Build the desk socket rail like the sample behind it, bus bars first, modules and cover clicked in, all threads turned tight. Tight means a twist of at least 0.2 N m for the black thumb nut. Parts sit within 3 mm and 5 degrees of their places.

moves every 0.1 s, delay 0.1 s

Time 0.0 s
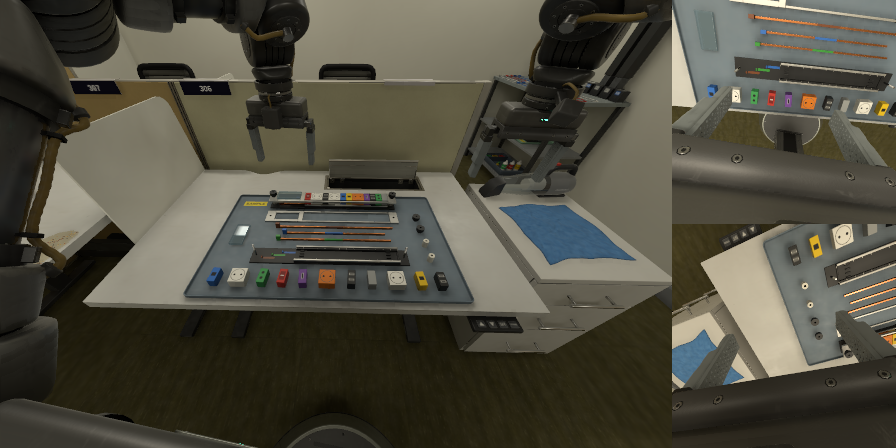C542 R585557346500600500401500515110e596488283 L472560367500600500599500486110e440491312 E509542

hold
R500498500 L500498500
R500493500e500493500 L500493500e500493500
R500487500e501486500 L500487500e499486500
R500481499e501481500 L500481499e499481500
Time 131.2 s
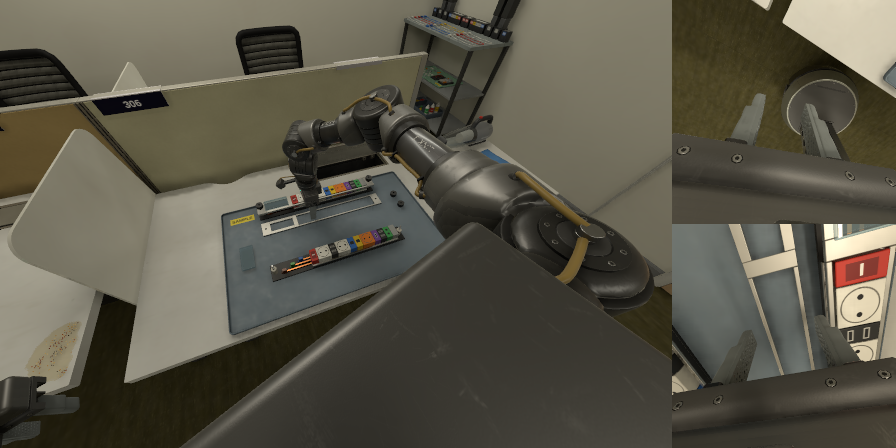C553 R477658384500600500466500594067e525559361 L385621239500600500580500559042e354524194 E464553

R501526499
R500517501
R500509500
hold
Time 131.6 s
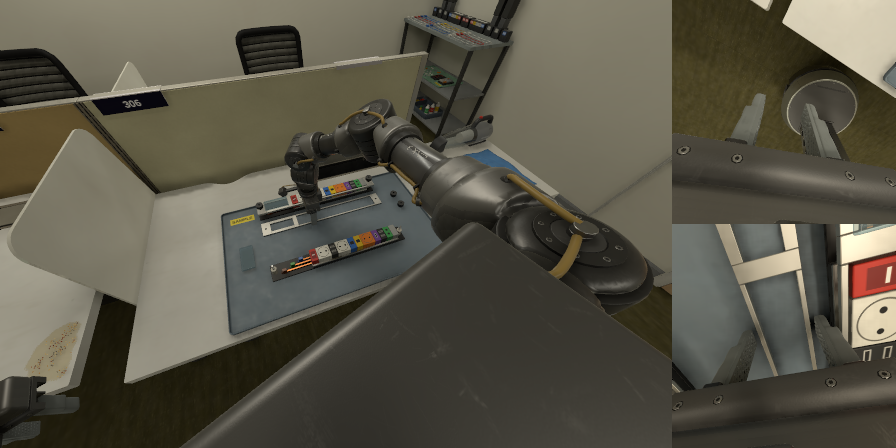C553 R477668383500600500466500594067e523565359 L385621239500600500580500559042e354524194 E464553

hold
R501500500500500501460
R500500500500500501460
R500500500500500500460
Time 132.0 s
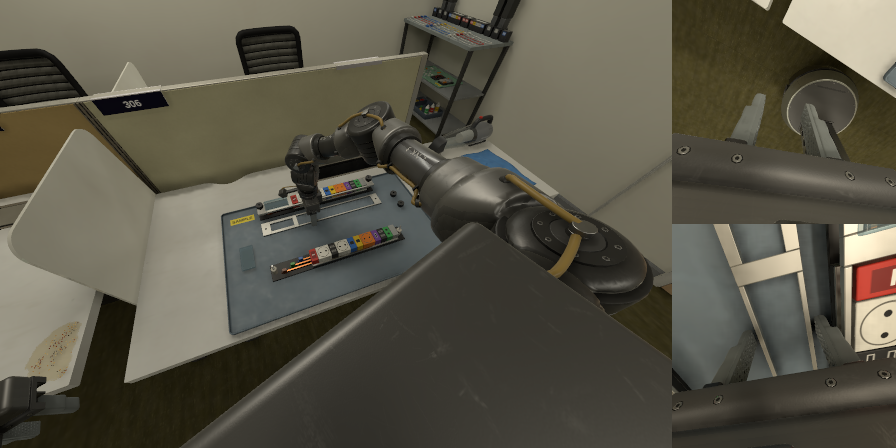C553 R477669384500600500466500594067e523566360 L385621239500600500580500559042e354524194 E464553

hold
R500500500500500500490
R500500500500500500490
R500499500500500500490
R500493500
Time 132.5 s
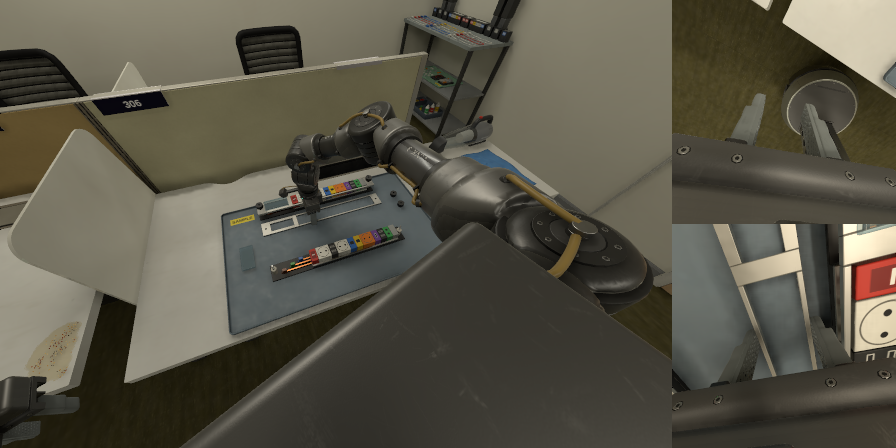C553 R477669384499600500466500594057e523566360 L385621239500600500580500559042e354524194 E464553

R500486500
R500479499
R500476499
R501479500
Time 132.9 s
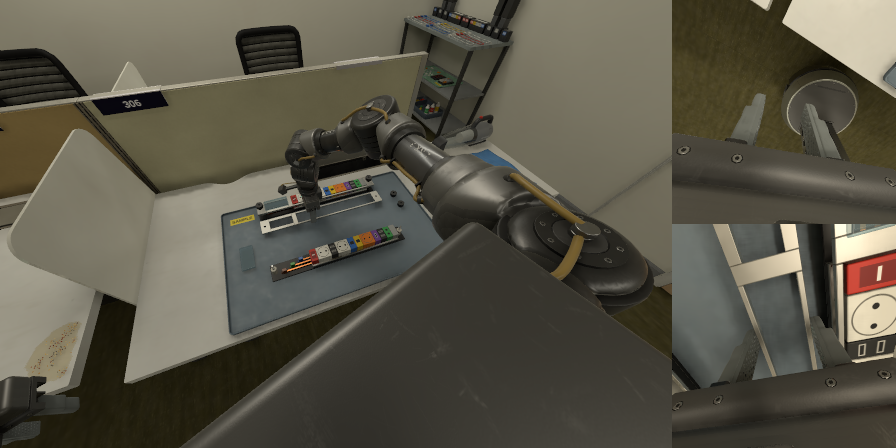C553 R477663383499600500466500594057e525562361 L385621239500600500580500559042e354524194 E464553

R500486500
R500493500
hold
hold
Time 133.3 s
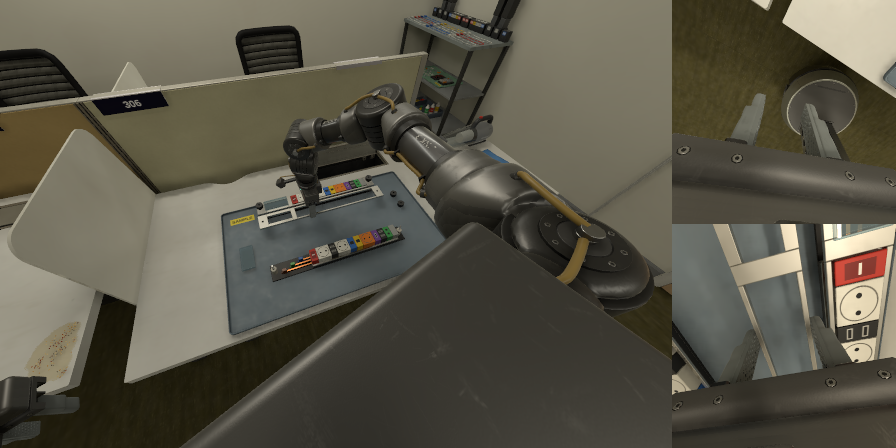C553 R477657383499600500466500594057e526558362 L385621239500600500580500559042e354524194 E464553

hold
R504493489
R509488477e516488506
R514491465e522490506
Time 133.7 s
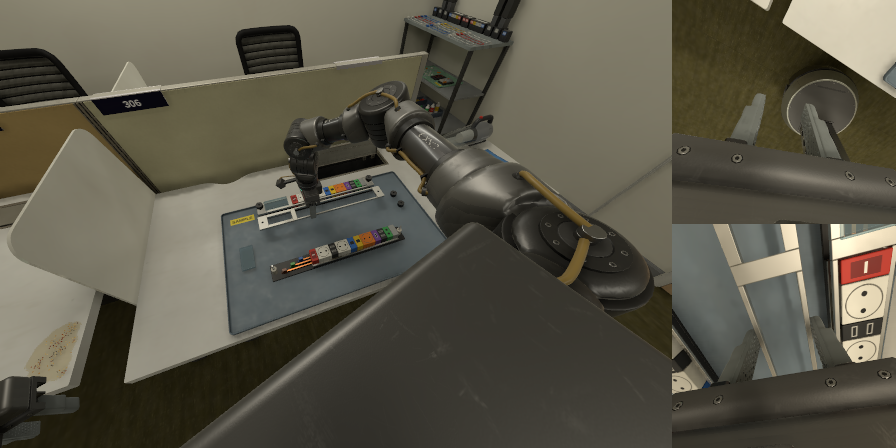C553 R478655380499600500466500594057e528557362 L385621238500600500580500559042e354524194 E464553

R517497454e522497505
R518499450
R518499450
R518500451499500499500
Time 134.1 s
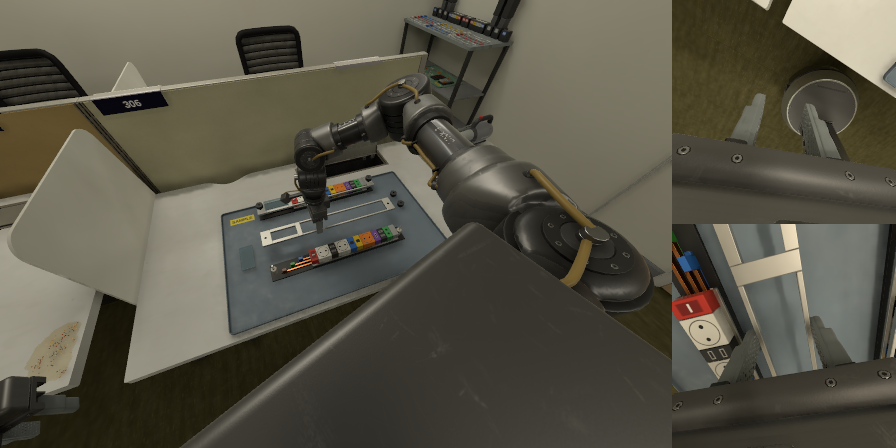C553 R485654361499600501466499594057e538555364 L385621239500600500580500559042e354524194 E464553

R518500452
R514500460
R510501471
R506501485
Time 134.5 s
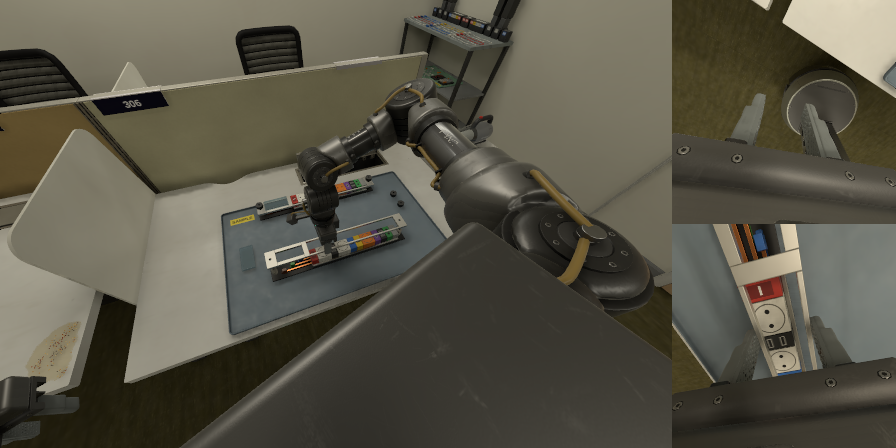C553 R491654344500600500466500594057e541557365 L385621239500600500580500559042e354524194 E464553

hold
hold
hold
R499502500501500500500
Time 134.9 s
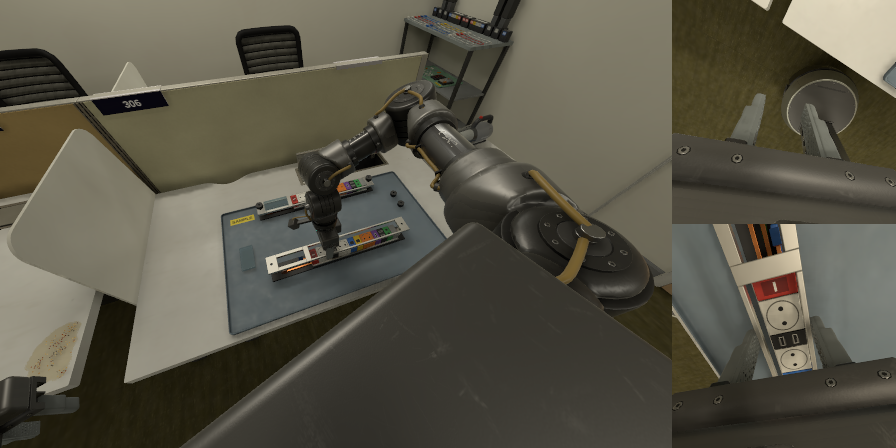C553 R493654340500600500466500594057e541557364 L385621239500600500580500559042e354524194 E464553

R499504500
R499506501
R500507501
R501507500
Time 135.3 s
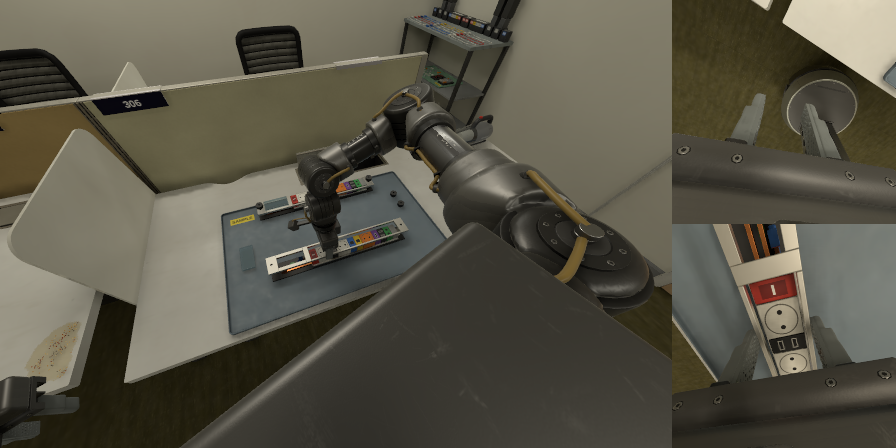C553 R492656340500600500466500594057e541559364 L385621239500600500580500559042e354524194 E464553

R501507499
R500507499
R499507500
R500505500
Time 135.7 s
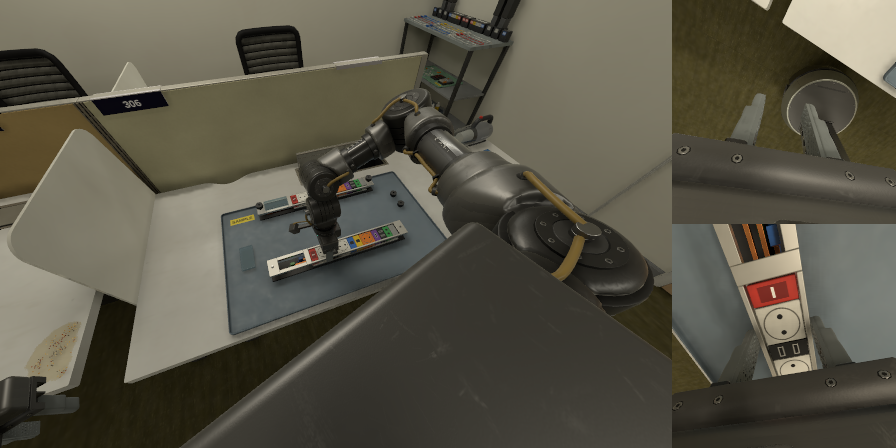C553 R493659340500600500466500594057e540561364 L385621239500600500580500559042e354524194 E464553

R500503500
hold
hold
hold
R501501500500500499511
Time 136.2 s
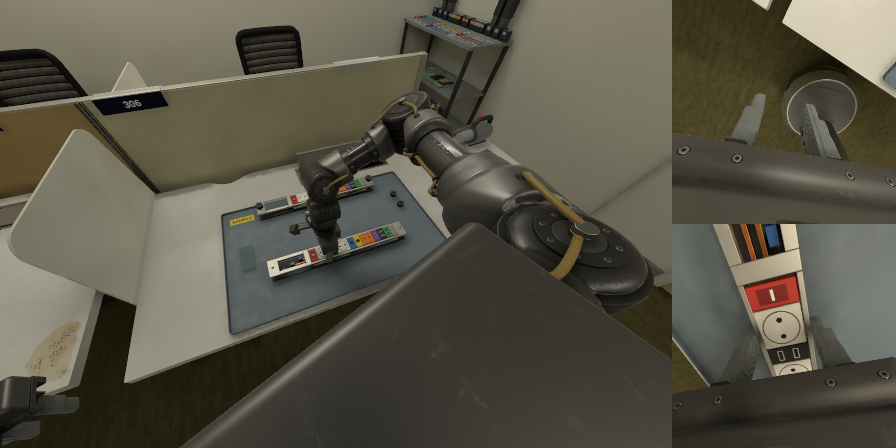C553 R492661340499600500466500594057e541562364 L385621239500600500580500559042e354524194 E464553

hold
hold
hold
R500498500
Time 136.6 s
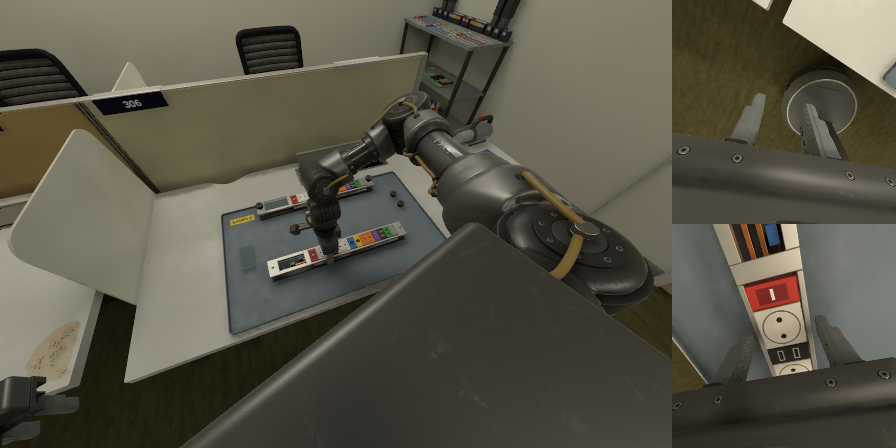C553 R493661340500600500466500594068e541562364 L385621239500600500580500559042e354524194 E464553

R500488500e497488501
R499478500501501500492
R494480499500504500500
R488487499500508500500
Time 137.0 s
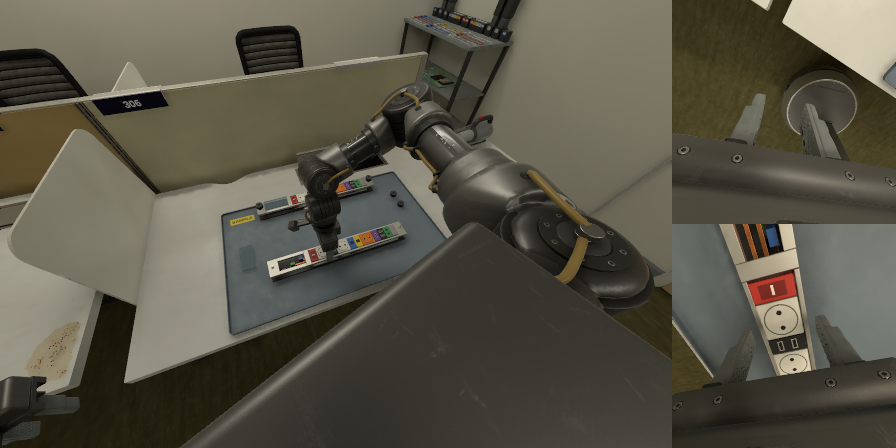C553 R492655340500600501467499594062e540558364 L385621239500600500580500559042e354524194 E464553

R480494500500513500500
R474499499500517500500
R472500499500518500500
R472500499500519500500
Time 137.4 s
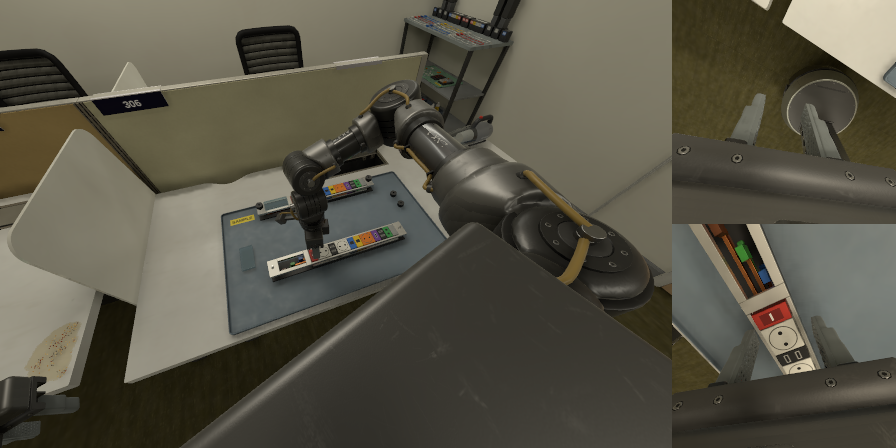C553 R484653340500600501484499599060e533557363 L385621239500600500580500559042e354524194 E464553

R473500499500519500500
R472500499500519500500
R472500499500519500500
R472500499500518501500
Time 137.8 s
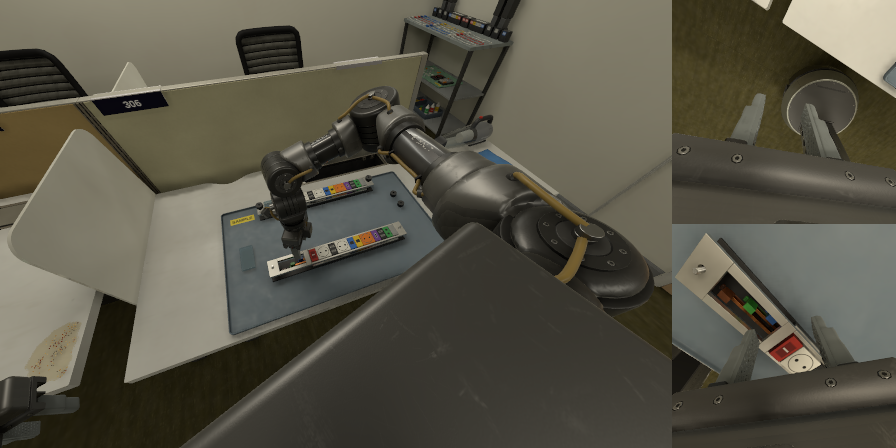C553 R471653340501600500517500599060e522559361 L385621239500600500580500559042e354524194 E464553

R473500499500518501500
R473500499500518500500
R472500499501519500500e474493489
R472499500501519500500e473491488
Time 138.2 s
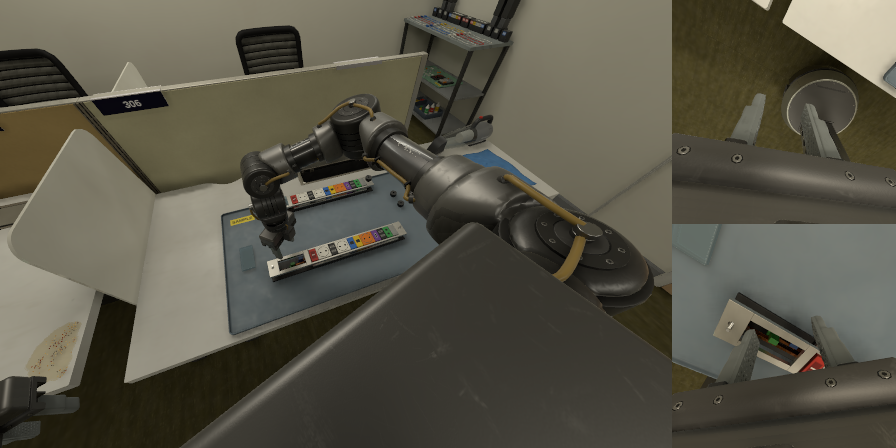C553 R460653339500600500540500592060e513560357 L385621239500600500580500559042e354524194 E464553

R472499500500518500500e475497487
R472499499500518500500
R473500499500519500500
R473501499500519500500
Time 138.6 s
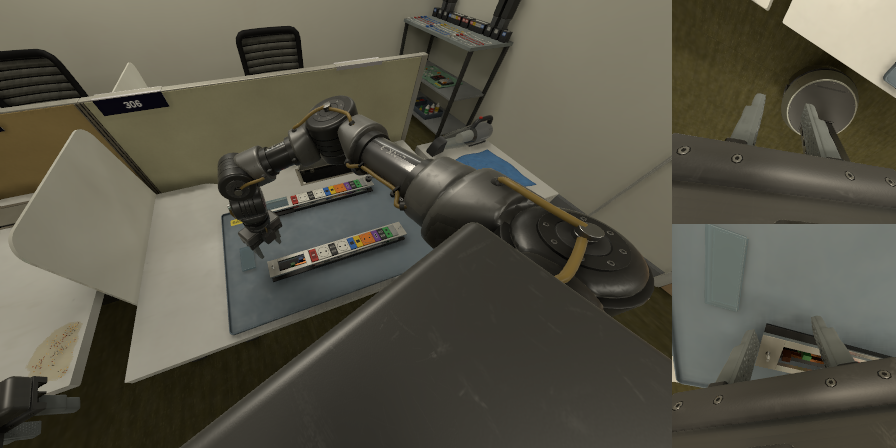C553 R446653339501600500567500574060e501559351 L385621239500600500580500559042e354525194 E464553

R473500499501518501500e476499484
R472500499501518501500e475496482
R473501500500519500500
R473504499500518500500
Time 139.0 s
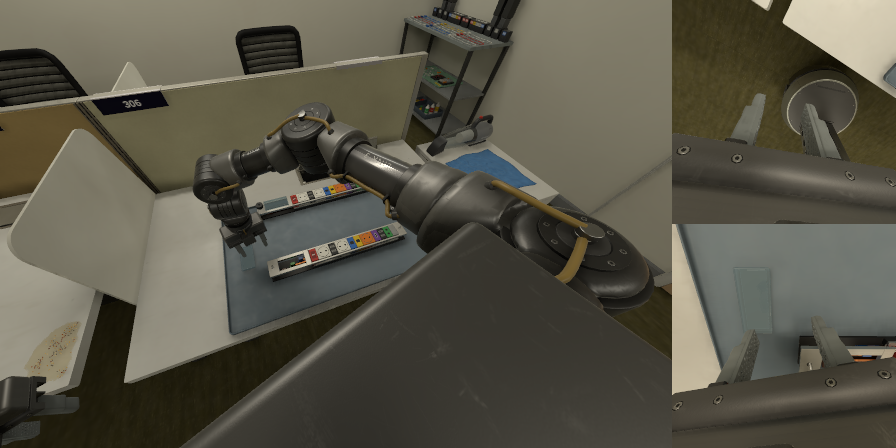C553 R436653338500600500583500556060e491559343 L385621239500600500580500559042e354524194 E464553

R478510499500515500500
R485514499500511500500
R493510500501505501500
hold
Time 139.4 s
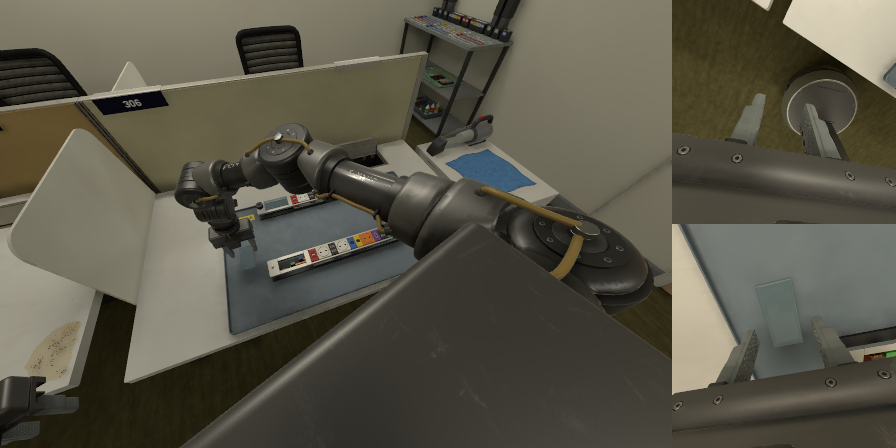C553 R426658338501600500594499534060e482563334 L385621239500600500580500559042e354524194 E464553

R500500501
R500499501500500500500
hold
hold
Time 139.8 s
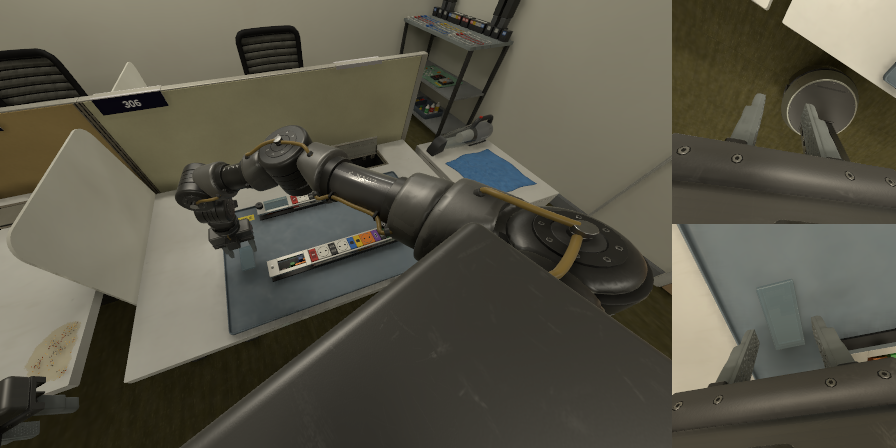C553 R426658338500600500594500534060e481564333 L385620239500600500580500559042e354524194 E464553

R499512499
R499523499
R500523499
R500515501
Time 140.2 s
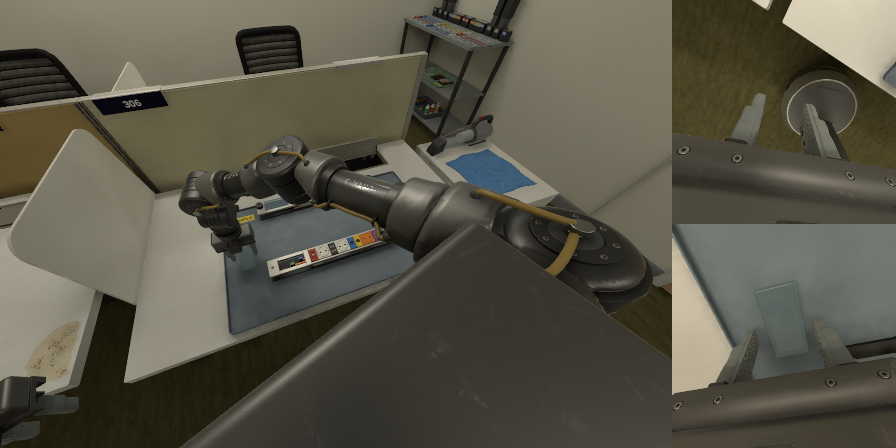C553 R425664338500600500594500534060e480568331 L385621239500600500580500559042e354524194 E464553

R500508500
hold
hold
R500500500500500500460
R500500500500500500460
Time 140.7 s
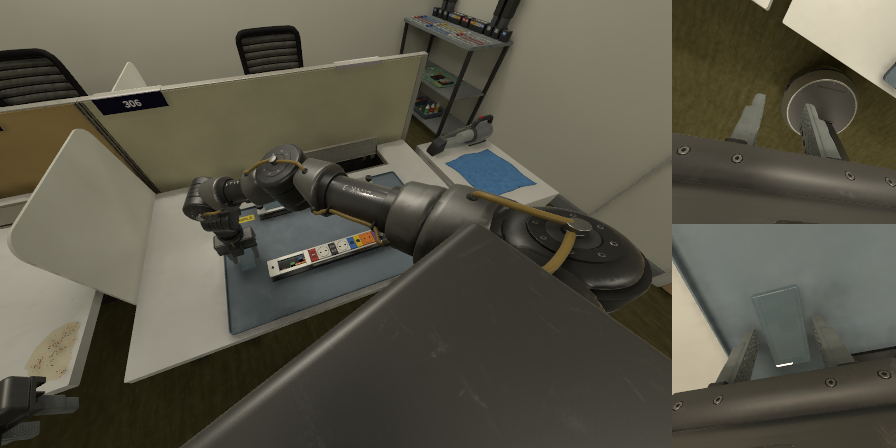C553 R425667338500600500594500534060e479571329 L385621239500600500580500559042e354524194 E464553

R501500500500500500460
R501499500500500500460
R500498500500500500490
R500488500500500500490
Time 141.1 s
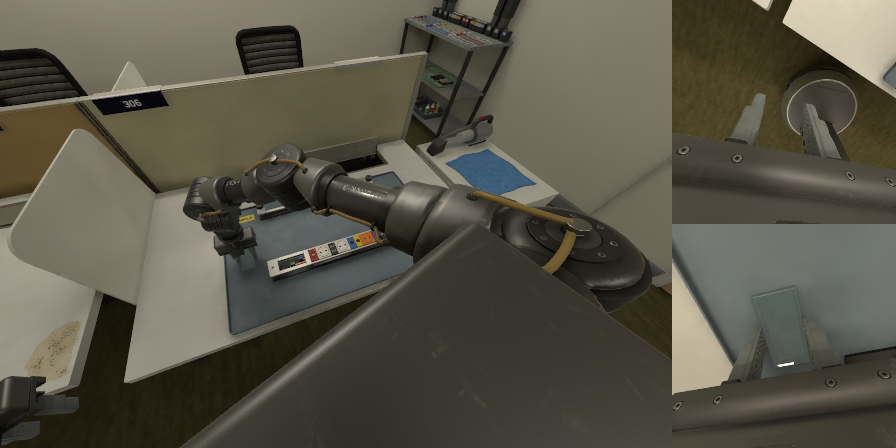C553 R425667338500600500594500534043e479570329 L385621239500600500580500559042e354524194 E464553

R500477500500499500490
R504469500500496500500
R508469498500492500500
R512478498499487500500
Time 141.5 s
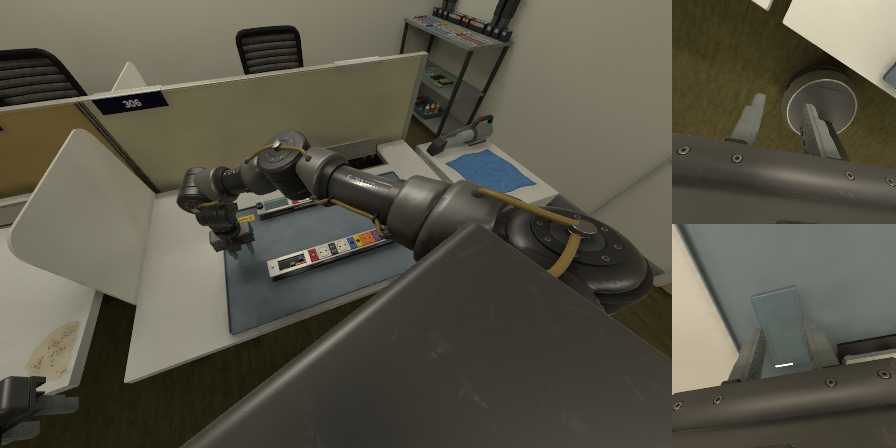C553 R425660338500600500593500535043e481565333 L385621239500600500580500559042e354524194 E464553

R516490497499483500500
R517496497500481500500
R517499497500481500500
R517500496500482500500
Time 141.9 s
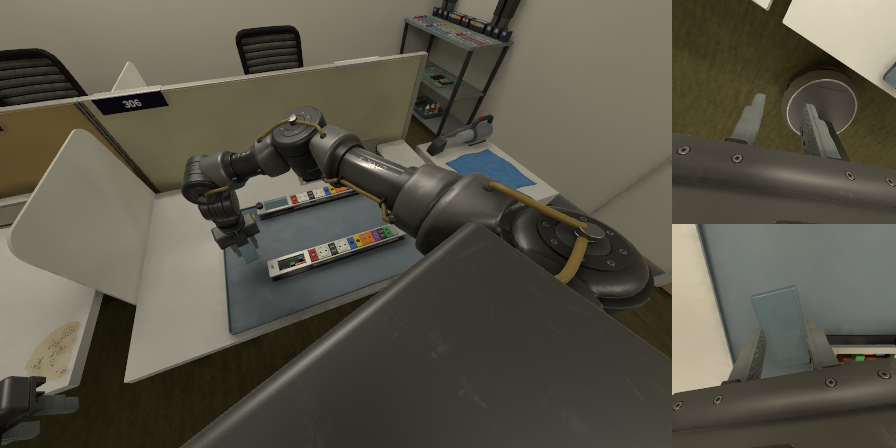C553 R432652337500600500582500557043e488559341 L385621239500600500580500559042e354524194 E464553

R517500497500482500500
R517500497500481499500
R517500497499481499500
R516500497499482500500
